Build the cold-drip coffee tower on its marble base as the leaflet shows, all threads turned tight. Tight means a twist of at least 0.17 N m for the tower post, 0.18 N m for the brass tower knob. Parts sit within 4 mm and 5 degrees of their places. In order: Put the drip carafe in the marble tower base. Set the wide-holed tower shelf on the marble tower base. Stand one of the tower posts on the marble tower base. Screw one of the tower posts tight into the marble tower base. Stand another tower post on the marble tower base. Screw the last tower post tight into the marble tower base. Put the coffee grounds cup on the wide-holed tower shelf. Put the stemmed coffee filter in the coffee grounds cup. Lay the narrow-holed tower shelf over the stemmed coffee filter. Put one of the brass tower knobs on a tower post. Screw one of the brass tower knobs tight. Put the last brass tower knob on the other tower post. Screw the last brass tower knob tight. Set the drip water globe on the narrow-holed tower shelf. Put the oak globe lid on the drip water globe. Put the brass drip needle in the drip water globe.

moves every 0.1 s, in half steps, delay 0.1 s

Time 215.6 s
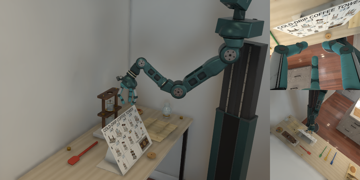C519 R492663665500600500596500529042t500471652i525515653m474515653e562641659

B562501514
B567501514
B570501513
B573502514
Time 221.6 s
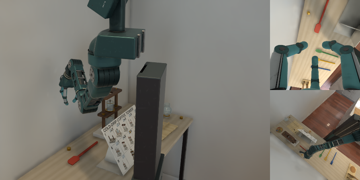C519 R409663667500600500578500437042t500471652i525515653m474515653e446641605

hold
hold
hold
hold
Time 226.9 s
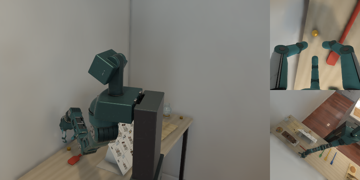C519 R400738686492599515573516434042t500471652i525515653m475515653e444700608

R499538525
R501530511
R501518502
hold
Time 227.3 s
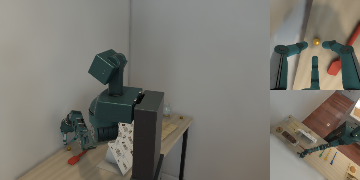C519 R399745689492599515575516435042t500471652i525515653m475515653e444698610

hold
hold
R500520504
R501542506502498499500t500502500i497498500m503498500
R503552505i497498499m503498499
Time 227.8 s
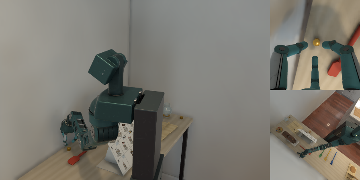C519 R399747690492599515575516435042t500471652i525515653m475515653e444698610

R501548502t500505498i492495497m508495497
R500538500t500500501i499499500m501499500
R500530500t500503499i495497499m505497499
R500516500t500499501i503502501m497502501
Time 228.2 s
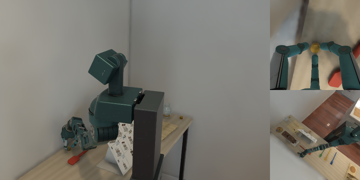C519 R400756690493598516575516436033t500474652i520512651m480512651e444698610

hold
Rt500499501m497502501
Rt500502501i499499501m501499501
Rt500505500i497498501m503498501
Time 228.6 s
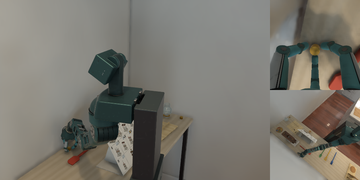C519 R400758691492598516575516436035t500473652i522513652m478513652e444697610

Rt500506500
Rt500506500i495497500m504498500
Rt500505500i495497500m505497500
Rt500506500i495497500
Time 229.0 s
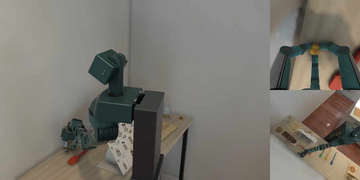C519 R400758691492598516575516436025t500480653i518511653m482510653e444697610

Rt500502499i498499499m502499499
Rt500506497i493496496m507496496
Rt500510495i487493493m512493494
Rt500512495i485491492m514492493
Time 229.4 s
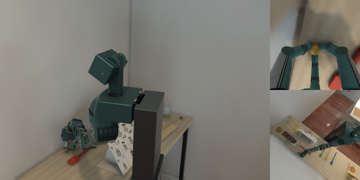C519 R400758691492598516575516436021t500482653i517510653m483510652e444698610

Rt500511495
hold
Ri486492493
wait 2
R499482498
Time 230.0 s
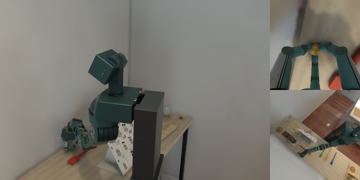C519 R400758691492598516575516436021t500482652i516509652m483510652e444698610

R497462495
R492450475503496501500
R489450450505490502500
R484454423508484503500
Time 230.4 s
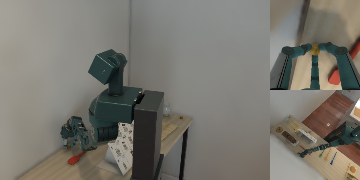C519 R399750687492598517576517438021t500482652i516509652m483510652e445703605

R482458406509480505500
R480468396509476505500
R477472395509476505500
R477476395509474505500
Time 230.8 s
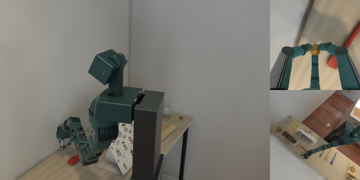C519 R395742668486596522584524451021t500482652i516509652m483510652e448716591

R479478394511474504500
R478480393511472504500
R478480393509472505500
R478480393509470505500
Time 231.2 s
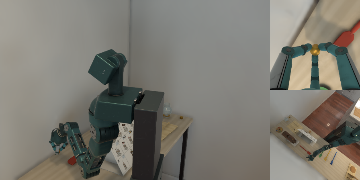C519 R390738647479594527591529469021t500482652i516509652m483510652e451723578

R479482394508468503500
R479484394505468502500
R481484393503468501500
R481484393502468499500
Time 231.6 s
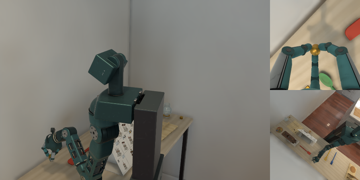C519 R386734625471592527594532491021t500482652i516509652m483510652e454727568

R480482396501468497500
R478482397501468497500
R478482397499468498500
R481482398499470498500
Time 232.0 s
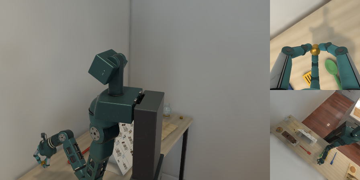C519 R382730603467592521594531513021t500482652i516509652m483510652e454728562

R482482404499472498500
R482484415500474500500
R485486429498478501500
R490490449498484501500
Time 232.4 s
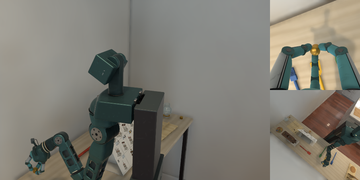C519 R378727584464592515590530532021t500482652i516509652m483510652e452728559

R494492465500488500500
R497496481
hold
R500500500498500501500
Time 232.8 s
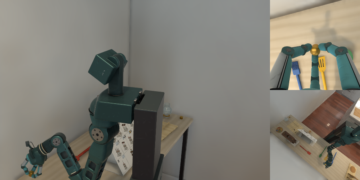C519 R377726577463592512588530538021t500482652i516509652m483510652e451728558

hold
hold
hold
R500494500
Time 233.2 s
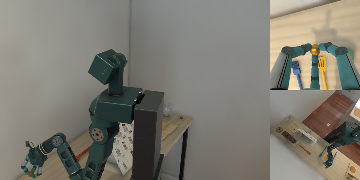C519 R377726577463592511587531538021t500482652i516509652m483510652e452728558

R500484500e496484502
R500470500e500468500
R500458500e500456500
R500450500e495454503
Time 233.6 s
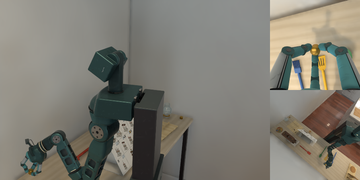C519 R377720577463592512587531538021t500482652i516509652m483510652e451723558

R500448500e491454504
R500452500e495456503
R500458500e498458501
R500458500e498458501
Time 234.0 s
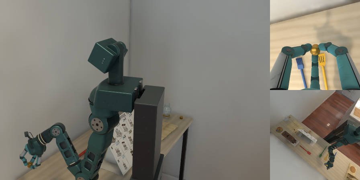C519 R376710577463592511587531538021t500482652i516509652m483510652e450714559

R500460500e500458500
R500458500e500458500
R500460500e500458500
R500460500e502458499
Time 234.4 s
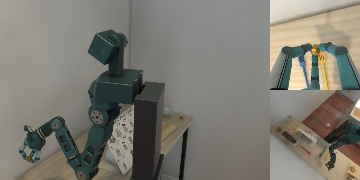C519 R376701577463592512587531538021t500482652i516509652m483510652e450705559

R502456499i486493493m514492492e500456500
R502454499e498456501
R500458500e500458500
R500460500e500458500
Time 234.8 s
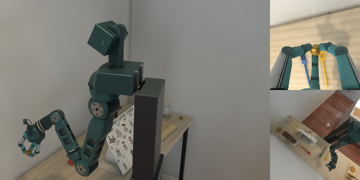C519 R377693577463592512587531538021t500482652i516509652m484509652e450697559

R500460500e502458499
R500456500e498456501
R500456500e500456500
R500460500e502456499
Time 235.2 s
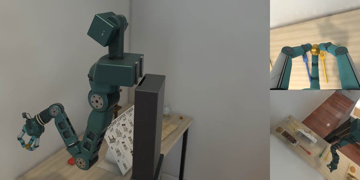C519 R376684577463592512587531538021t500482652i516509652m484509652e450688559

R500470500e511460495
R500482500e509472496
hold
hold
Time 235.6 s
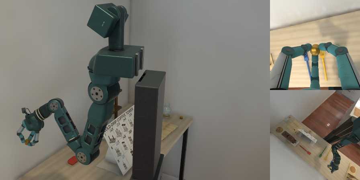C519 R376680577463592511588531537021t500482652i516509652m484509652e452682558

R500498500
R500496500 B499500498
B497500494
B494500488
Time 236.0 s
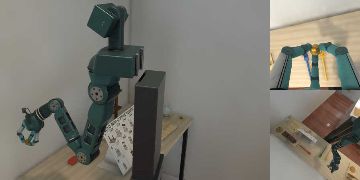C519 R377680578463592512588531537021t500482652i516509652m484509652e452682558

B491500482
B489500476
R503498501 B486500471
Ri486493493m513492493 B483501466
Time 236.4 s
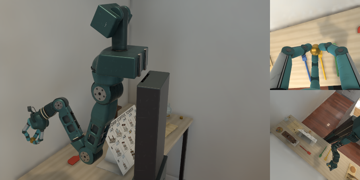C519 R384680584464592514590531532021t500482652i516509652m484509652e457682560

Ri486493493 B480501460
R503498501i486493493 B478501455
Ri486493493 B476501451
Ri486493493 B473501446
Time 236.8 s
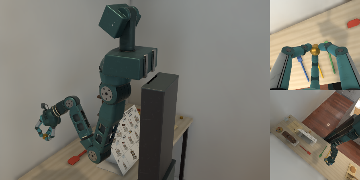C519 R398680595466592518593531520021t500482652i516509652m484509652e468682561

Ri486493493 B471502441
Ri486493493 B469502436
Ri486493493 B467502433
Ri486493493 B464502431
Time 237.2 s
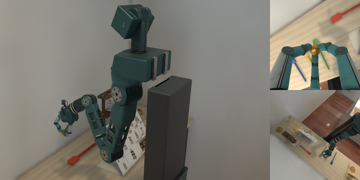C519 R421680607470592524595531503021t500482652i516509652m484509652e484682561

R501498499i486493493 B463503426
Ri486493493 B461503422
R503498500i486493493 B460503421
Ri486493493 B459503419
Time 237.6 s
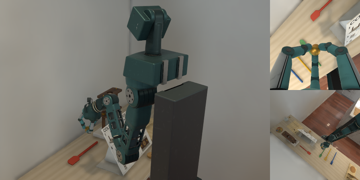C519 R452680615475592530594531482021t500482652i516509652m484509652e503682557

Ri486494493 B458504415
Ri486494493 B457504413
Ri486494493 B456504413
Ri486494493 B456504412
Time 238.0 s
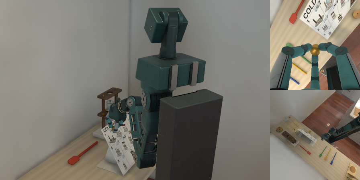C519 R488680617484592535586531460021t500482652i516509652m484509652e523682548

Ri486494493 B455504411
R498500500i486494493 B455504410
Ri486494493 B455504410
Ri486494493 B455504410
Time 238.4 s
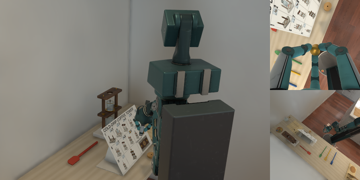C519 R525680609493592538573531439021t500482652i516509652m484509652e540682533

Ri486494493 B455504412
Ri486494493 B456504412
Ri486494493 B457504413
Ri486494493 B458504415
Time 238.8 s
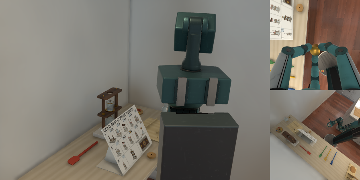C519 R558680592504592539555531422021t500482652i516509652m484509652e554682515

Ri486494493 B459504418
Ri486494493 B460504421
Ri486494493 B461504424
Ri486494493 B462504427
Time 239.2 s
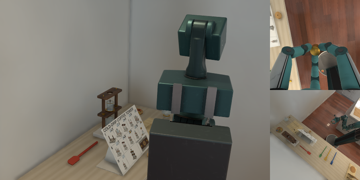C519 R583680569513592537535531411021t500482652i516509652m484509652e561682495

Ri486494493 B464503429
Ri486494493 B466503434
Ri486494493 B468503438
Ri486494493 B470503442
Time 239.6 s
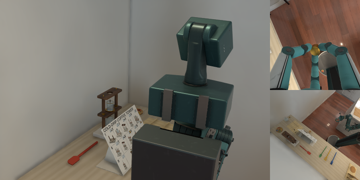C519 R600680545520592534516531406021t500482652i516509652m484509652e564682477

R498500501i486494493 B473502448
Ri486494493 B475502454
R497500503i486494493 B477502458
Ri486494493 B480502461
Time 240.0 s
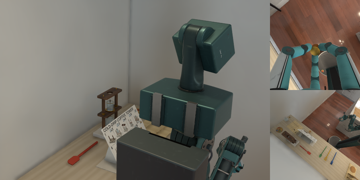C519 R610680525525592530501531405021t500482652i516509652m484509652e563682464

Ri486494493 B483502468
Ri486494493m513492493 B485501473
Ri486494493m513492493 B487501477
Ri486494493m513492493 B490501482
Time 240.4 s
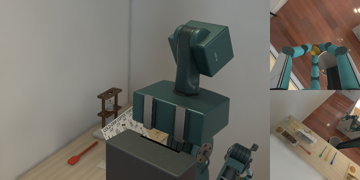C519 R613680513527592528493531405021t500482652i516509652m484509652e561682456

R499500502i486494493m513492493 B493501486
Ri486494493m513492493 B496501491
R500500503i486494493m513492493
Ri486494493m513492493 B503501499
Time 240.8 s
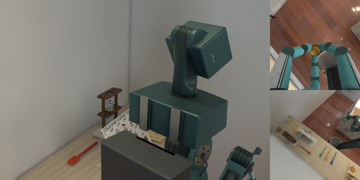C519 R614680510528592527491531405021t500482652i516509652m484509652e561682453

Ri486494493m513492493 B507501501
Ri486494493m513492493 B512501502
Ri486494493m513492493 B516501501
Ri486494493m513492493 B521501503
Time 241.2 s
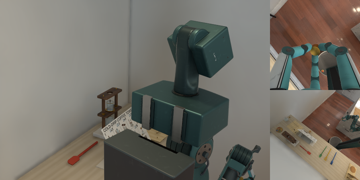C519 R614679515528592528493531405021t500482652i516509652m484509652e563682457

Ri486494493m513492493 B525501504
Ri486494493m513492493 B529501505
Ri486494493m513492493 B533500505
Ri486494493m513492493 B538500506
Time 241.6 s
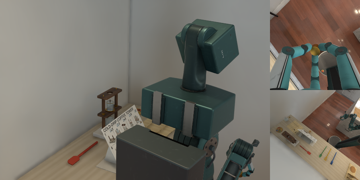C519 R618679527526592529497531405021t500482652i516509652m484509652e569682468

Ri486494493m513492493 B542500509
Ri486494493m513492493 B545500513
Ri486494493m513492493 B549500515
Ri486494493m513492493 B553500517
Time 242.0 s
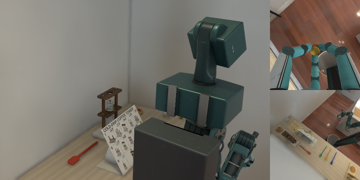C519 R625680546525592530502531405021t500482652i516509652m484509652e579682484

Ri486494493m513492493 B556500519
Ri486494493m513492493 B559500522
Ri486494493m513492493 B562500525
R499500501i486494493m513492493 B566500528
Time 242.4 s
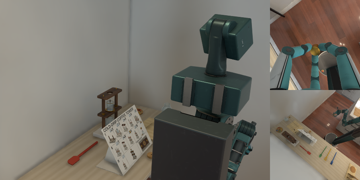C519 R631679571523592532508531405021t500482652i516509652m484509652e590682506

Ri486494493m513492493 B568500530
Ri486494493m513492493 B570501533
Ri486494493m513492493 B572501535
Ri486494493m513492493 B574501536
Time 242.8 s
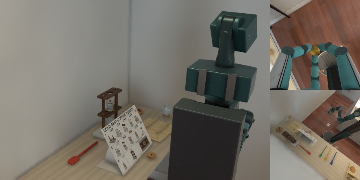C519 R636680603520592534517531406021t500482652i516509652m484509652e601682534

Ri486494493m513492493 B576501536
Ri486494493m513492493 B577502538
Ri486494493m513492493 B578502538
Ri486494493m513492493 B579502538
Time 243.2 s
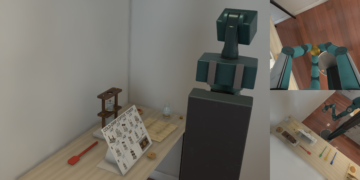C519 R638680637516592536526531409021t500482652i516509652m484509652e609682565

Ri486494493m513492493 B580502538
Ri486494493m513492493 B580503538
Ri486494493m513492493 B579503538
Ri486494493m513492493 B579503537
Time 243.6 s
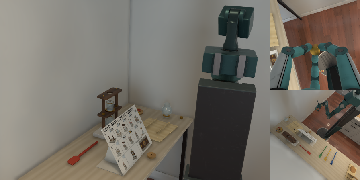C519 R635680673512592537536531412021t500482652i516509652m484509652e615682599

Ri486494493m513492493 B579502535
Ri486494493m513492493 B578502535
Ri486494493m513492493 B577503536
Ri486494493m513492493 B575503536
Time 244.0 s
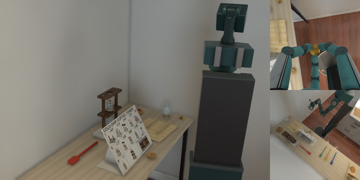C519 R630680708508592538545531416021t500482652i516509652m484509652e617682632

Ri486494493m513492493 B574502533
Ri486494493m513492493 B571502531
Ri486494493m513492493 B569502533
Ri486494493m513492493 B567502532
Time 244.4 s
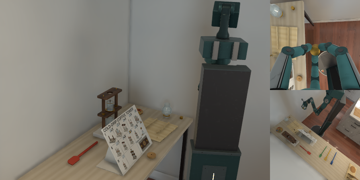C519 R621680740504592539553531421021t500482652i516509652m484509652e616682662

Ri486494493m513492493 B565502529
Ri486494493m513492493 B562502528
Ri486494493m513492493 B559502527
Ri486494493m513492493 B555502525
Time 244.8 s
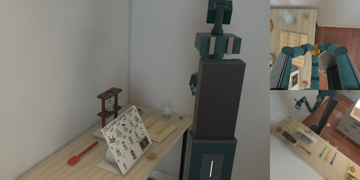C519 R611680766501592539560531426021t500482652i516509652m484509652e612682689

Ri486494493m513492493 B552502523
Ri486494493m513492493 B549501521
Ri486494493m513492493 B545501518
R502498498i486494493m513492493 B541501518
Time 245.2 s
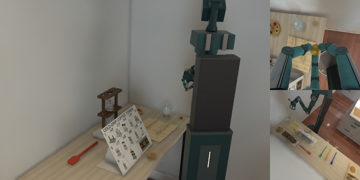C519 R602680787499592539564531430021t500482652i516509652m484509652e608682709

Ri486494493m513492493 B536501517
Ri486494493m513492493 B532501514
Ri486494493m513492493 B528501512
R500498498i486494493m513492493 B524501510
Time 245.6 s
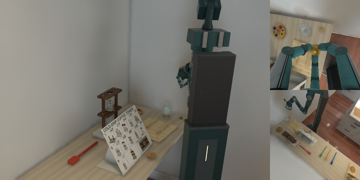C519 R594680800497592539567531433021t500482652i516509652m484509652e605682723

Ri486494493m513492493 B519501508
Ri486494493m513492493 B514501506
Ri486494493m513492493 B510500505
Ri486494493m513492493 B506500503
